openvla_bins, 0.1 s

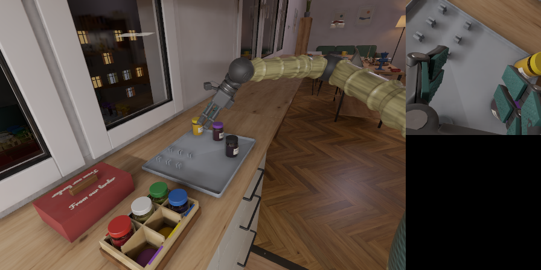R 12 -64 793, -52 69 50, 22 -46 86, 74. Base. Camera 1363, -4 -89 -46

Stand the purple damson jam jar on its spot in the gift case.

137 122 144 129 131 130 169 128 128 128
